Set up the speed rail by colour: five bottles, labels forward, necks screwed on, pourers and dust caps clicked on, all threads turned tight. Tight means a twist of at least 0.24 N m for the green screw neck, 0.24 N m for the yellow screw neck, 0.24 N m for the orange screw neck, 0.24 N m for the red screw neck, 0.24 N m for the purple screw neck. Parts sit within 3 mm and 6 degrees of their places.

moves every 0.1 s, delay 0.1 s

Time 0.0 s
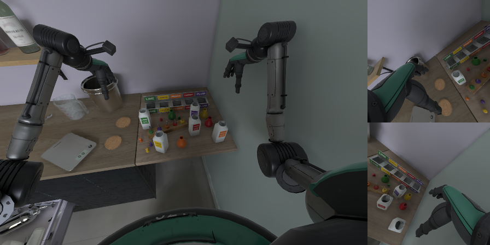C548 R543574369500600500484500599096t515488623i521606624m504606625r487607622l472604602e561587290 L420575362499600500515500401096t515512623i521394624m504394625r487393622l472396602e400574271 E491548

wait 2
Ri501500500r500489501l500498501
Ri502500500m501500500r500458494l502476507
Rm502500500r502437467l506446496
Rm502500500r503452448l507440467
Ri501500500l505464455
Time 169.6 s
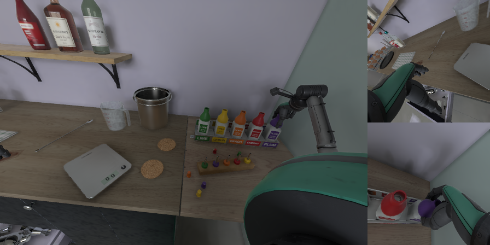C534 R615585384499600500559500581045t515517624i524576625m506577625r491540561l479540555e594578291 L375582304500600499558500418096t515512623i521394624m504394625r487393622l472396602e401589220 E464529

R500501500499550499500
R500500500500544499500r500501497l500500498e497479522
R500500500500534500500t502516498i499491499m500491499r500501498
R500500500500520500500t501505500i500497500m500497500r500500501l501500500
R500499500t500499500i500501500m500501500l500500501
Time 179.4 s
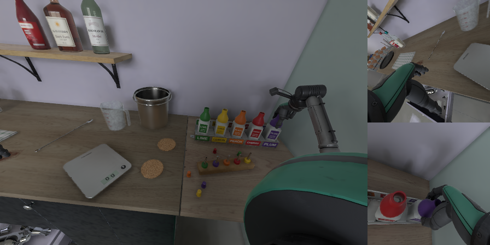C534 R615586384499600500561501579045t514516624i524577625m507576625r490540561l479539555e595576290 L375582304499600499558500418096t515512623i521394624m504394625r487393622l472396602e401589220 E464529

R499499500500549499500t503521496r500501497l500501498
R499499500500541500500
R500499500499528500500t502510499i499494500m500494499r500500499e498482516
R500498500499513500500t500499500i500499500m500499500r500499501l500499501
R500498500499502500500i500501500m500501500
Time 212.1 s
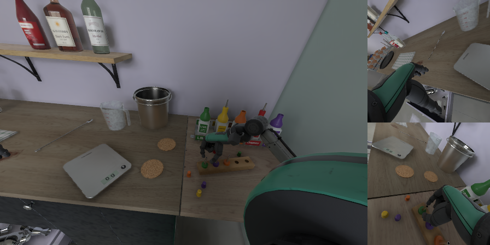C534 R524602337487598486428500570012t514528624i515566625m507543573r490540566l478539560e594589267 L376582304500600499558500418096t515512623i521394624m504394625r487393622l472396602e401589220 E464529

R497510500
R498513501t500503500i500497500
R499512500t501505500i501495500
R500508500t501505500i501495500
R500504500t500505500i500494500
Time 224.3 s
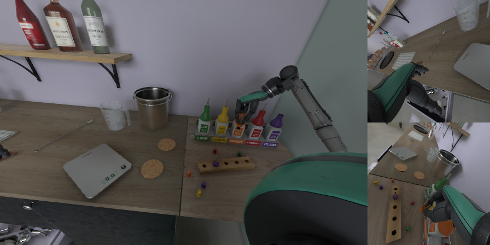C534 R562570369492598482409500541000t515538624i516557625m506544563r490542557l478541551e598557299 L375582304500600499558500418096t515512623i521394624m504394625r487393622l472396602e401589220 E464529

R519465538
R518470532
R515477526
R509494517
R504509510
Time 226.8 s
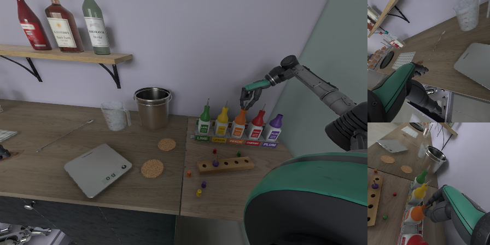C534 R572568389494599491409498541000t515538624i516557625m506545562r490543556l478542551e596538307 L376582304500600500558500418096t515512623i521394624m504394625r487393622l472396602e401589221 E464529

hold
hold
hold
R503516501498501499500
R502511501499500500500
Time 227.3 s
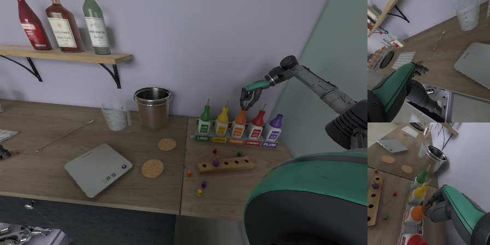C534 R572568389494599490409499541000t515538624i516557625m506545562r490543556l478542551e596538307 L376582304500600500558500418096t515512623i521394624m504394625r487393622l472396602e402589221 E464529

R501506500
R500501500500498500500
R499499500500495500500
R499498500500493500500
R500498500500493500500
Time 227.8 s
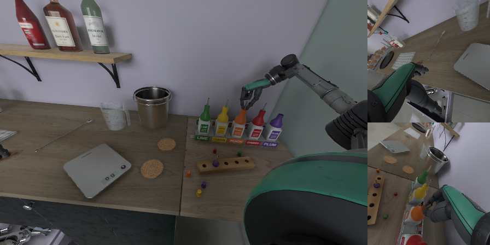C534 R571568387494599489407498536000t516538624i516557625m506545562r490543556l478542551e594536306 L375582304499600499558500418096t515512623i521394624m504394625r487393622l472396602e401589220 E464529

R500497500500495500500
R500498499500497500500
hold
R500499500t500511496
hold
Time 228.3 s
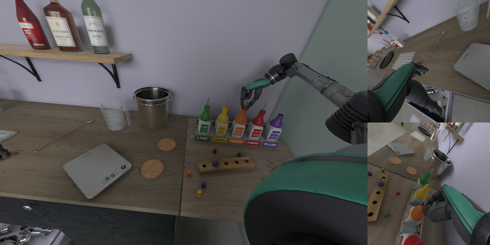C534 R571567387495599489405498531000t516538624i516557625m506545562r490543556l478542551e593533307 L375582304500600499558500418096t515512623i521394624m504394625r487393622l472396602e401589220 E464529

hold
hold
R500500499500499500500
R500501499500498500500
R499502500500496500500
R499502500500495500500
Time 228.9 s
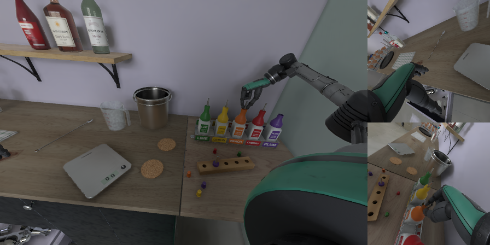C534 R571567387495599489404498529000t515539624i516557625m506545562r490543556l478542551e592532308 L375582304500600499558500418096t515512623i521394624m504394625r487393622l472396602e401589220 E464529

R499501500500496500500
R500501500500498500500t501508497i501491497
R500501500500499500500t500503499i500497499
Rt500499500i500501500
R500500500t500499500i500502500
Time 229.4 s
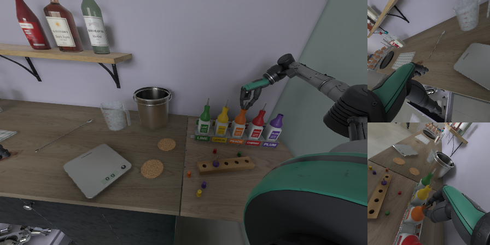C534 R571568387495599489403498524000t515538624i516558625m506545562r490543556l478542551e591530309 L375582304500600499558500418096t515512623i521394624m504394625r487393622l472396602e401589220 E464529

Rt500499500i500502500
Rt500498500i500502500
R500499499t500493500i499505500m500500502r500499501l500499501
R500493499t500492500i499505500r500497503
R500485499500501500500i499504500m500500505r500498506l500499504
R499476499500502500500m500499508l501497505
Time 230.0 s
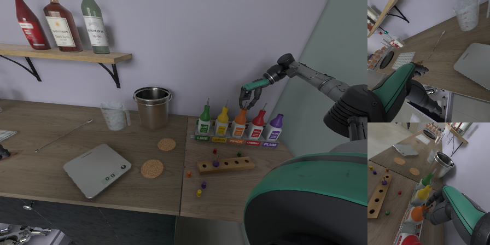C534 R571566387495599489403498524010t515530624i515564625m507545564r490540558l478541552e591529309 L375582304500600499558500418096t515512623i521394624m504394625r487393622l472396602e401589220 E464529

R497474496499502500500l501499506
R492486488499503500500m500501504r500500502
R486504480498503500500m500500502r500500502l500501503
R479519472498503500500m500500502r500500502l500500502
R474526467498504500500r500500502e506580485
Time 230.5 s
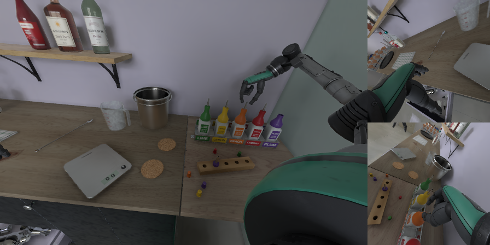C534 R567561382495599487404499529012t515528624i515566625m507544572r490540564l478540559e596543305 L375582304500600499558500418096t515512623i521394624m504394625r487393622l472396602e401589220 E464529

R471530464499505500500m500500502r500500502e501574480
R472530462499506500500l501500500
R473530461498505500500
R473530462498505500500
R472531462498505501500
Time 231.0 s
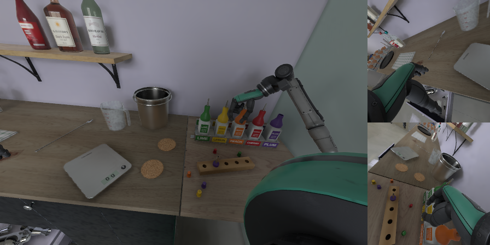C534 R552576363494599486407499537012t515528624i515566625m507544574r490540566l479539560e595574293 L375582304500600499558500418096t515512623i521394624m504394625r487393622l472396602e401589220 E464529

R471531462498505501500
R471530463498504501500
R473529464498504500500
R478529470498504500500
R484529478498504500500
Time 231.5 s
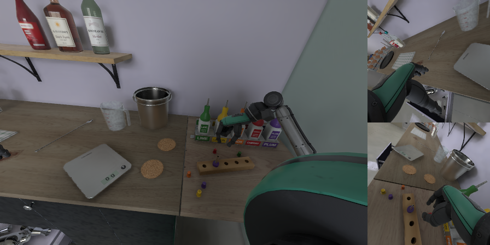C534 R538592343492598484411500546012t515528624i515566625m507544574r490540566l479539560e592589276 L375582304500600499558500418096t515512623i521394624m504394625r487393622l472396602e401589220 E464529

R491525489499503501500
R497519496
R500510500
hold
hold
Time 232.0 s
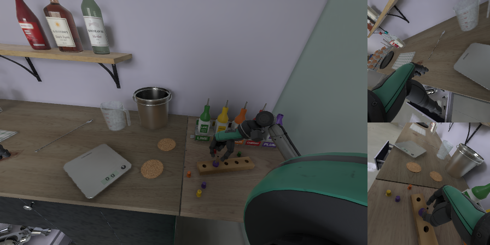C534 R535602339491598484413500549012t515528624i515566625m507544574r490540566l479539560e590593270 L375582304500600499558500418096t515512623i521394624m504394625r487393622l472396602e401589220 E464529

R500500500
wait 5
R500506500
R501511499t500503500i500497500
R501513499t500505500i500495500
R500512500i500495500
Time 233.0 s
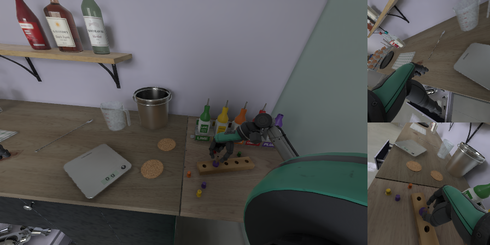C534 R535605339491598484413500549010t515530624i515564625m507544574r490540566l479539560e590594268 L375582304500600499558500418096t515512623i521394624m504394625r487393622l472396602e401589220 E464529

R500508500t500504500i501495500
Rt500504500i501495500
Rt500504500i501495500
Rt500504500i500495500
Rt500501500i500498500
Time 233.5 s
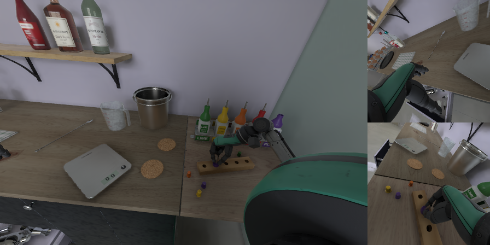C534 R535608339491598484413500549000t515535625i516557626m507544574r490540566l479539560e590594267 L375582304500600499558500418096t515512623i521394624m504394625r487393622l472396602e401589220 E464529

Rt501505498i501495498m500500499r500500499l500500499
Rt501509497i502491496m500500497r500500497l500500497
R500499500t501512496i502489495
R500493500t501511496m500500497r500500497l501500497
R500485500499501500500m500500497r500500497
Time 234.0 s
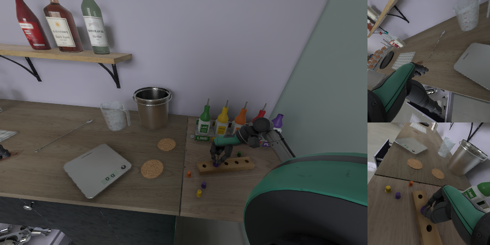C534 R535607339491598484413500549000t515537624i517555625m507544572r490540563l479539557e590594267 L375582304500600499558500418096t515512623i521394624m504394625r487393622l472396602e401589220 E464529

R500474500499504500500m500500497l501501498
R502467501500508500500m500500497r500500497l500500498
R511466505500511500500
R521469511500513500500m500500497r500501497l500500498
R533474518500515500500
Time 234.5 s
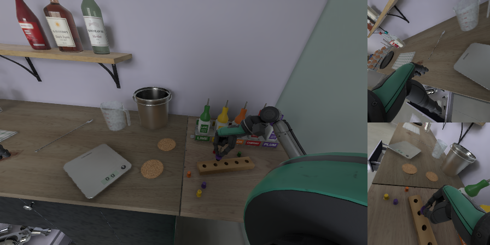C534 R538593341489598484419500559000t515537624i516555625m507544567r490540559l479540554e591591272 L375582304500600499558500418096t515512623i521394624m504394625r487393622l472396602e401589220 E464529

R541478523500517500500m500500497l500501498
R545480524500518500500
R545480525500518499500m500501498r500501499l500501499e509487508
R545480525500517499500
R546480525500517499500
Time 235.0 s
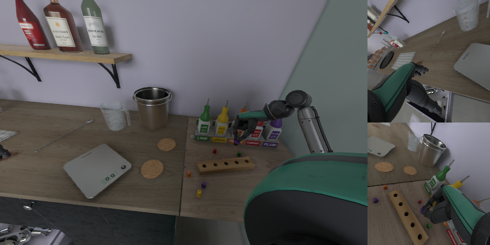C534 R559582353484598488441500581000t515537624i516555625m507545564r490541557l478541551e595586277 L375582304500600499557500418096t515512623i521394624m504394625r487393622l472396602e401589220 E464529

R546480525500518499500r500501499l500501499
R545480525500518499500
R545480524501518499500
R546480524501518499500
R546480525500517499500
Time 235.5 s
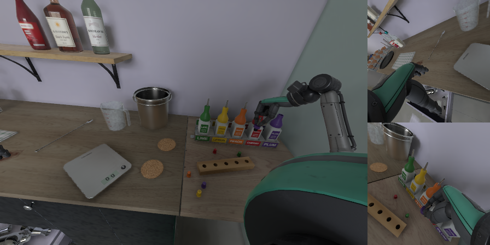C534 R582571366482598494469500595000t515537624i516555625m507545563r490542556l478542551e598577284 L375582304500600499557500418096t515512623i521394624m504394625r487393622l472396602e401589220 E464529

R545479525500517499500
R545479525501518499500
R545480525501518499500
R542482523500517499500
R537484520500515499500
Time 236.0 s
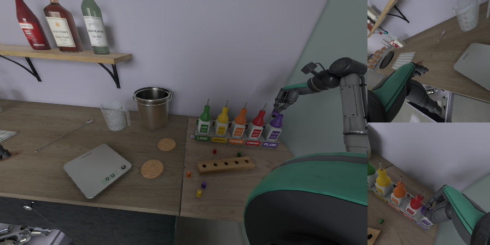C534 R606561379480598499500501600000t515537624i516555625m507545563r490542556l478542551e600564292 L375582304500600499558500418096t515512623i521394624m504394625r487393622l472396602e401589220 E464529

R527492515500511499500
R517500509501508499500e503491501
R508506504501505499500
R502508501500503499500
R500506500500501499500
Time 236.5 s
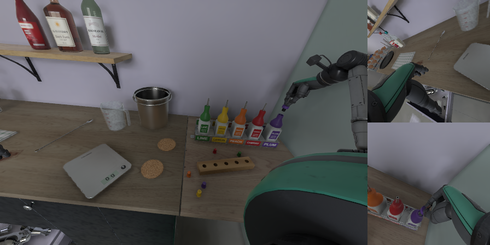C534 R616559384481598503516500599000t515537624i516555625m507545563r490542556l478542551e601559293 L375582304500600499558500418096t515512623i521394624m504394625r487393622l472396602e401589220 E464529

hold
hold
hold
R499503500501500499500
R499506499502500497500
R499509499502500497500
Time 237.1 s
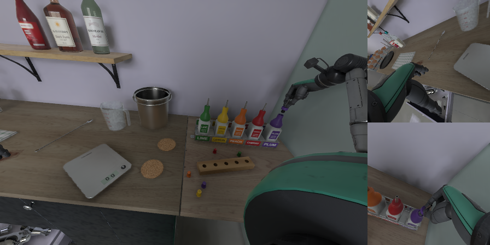C534 R616561384482598504516499599000t515537624i516555625m507545563r490542556l478542551e601562292 L375582304500600499558500418096t515512623i521394624m504394625r487393622l472396602e401589220 E464529

R499509499
R499512499501500499500
R500514500
R501517500499500500500
R502517501
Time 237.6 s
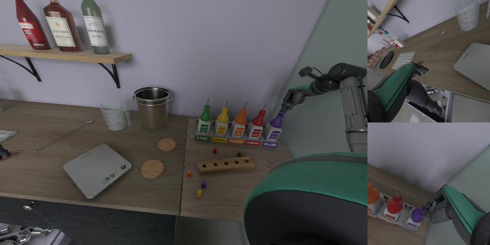C534 R616567384485599506516497599000t515537624i517555625m507545563r490542556l478542551e601566290 L375582304500600499558500418096t515512623i521394624m504394625r487393622l472396602e401589220 E464529

R502519501497501501500
R503523501
hold
R504523502
hold
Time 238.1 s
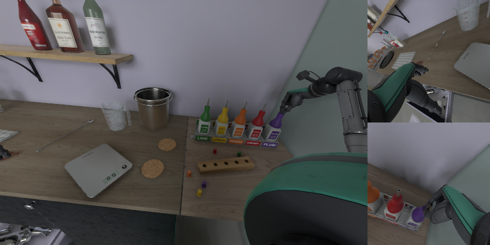C534 R616568386485599506516497599000t515537623i516556625m507545563r490542556l478542551e601566292 L376583304500600500558500418096t515512623i521394624m504394625r487393622l472396602e402589221 E464529

R504522501
R503515501498500500500
R501508501499500500500
R501503501
R500498500500500501500
R500497500
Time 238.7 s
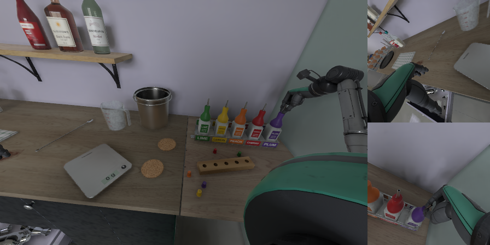C534 R616568384485599505516497599000t515537623i517555625m507545563r490542556l478542551e601566290 L375582304500600499558500418096t515512623i521394624m504394625r487393622l472396602e401589220 E464529

hold
hold
hold
hold
hold
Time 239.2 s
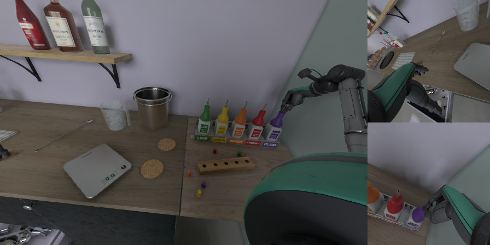C534 R616567384485599506516497599000t515537623i516556625m507545563r490542556l478542551e600566290 L375582304500600499558500418096t515512623i521394624m504394625r487393622l472396602e401589220 E464529

R499501499
R499502499t501508498i501492498
R499501499t500503499i500497499
Rt500499500i500501500
Rt500499500
Rt500498500i500502500
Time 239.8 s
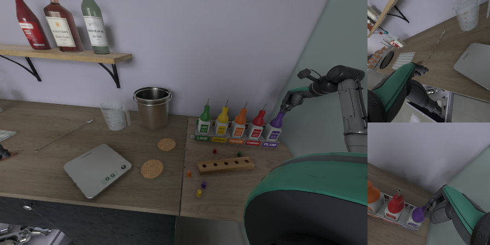C534 R615568384485599506516497599001t515535624i516557625m507545563r490542556l478542551e600567290 L375582304500600499558500418096t515512623i521394624m504394625r487393622l472396602e401589220 E464529

R500499500t500498500i500502500
R500498500t500494500i499506500m500500502r500499502l500499501
R500492500i499506500m500501504r500497503l501497503
R499485499500501499500t500498500i499503500m500499505r500499505l500499504
R494481497t500495500i499506500m499498507r500499504l501498504
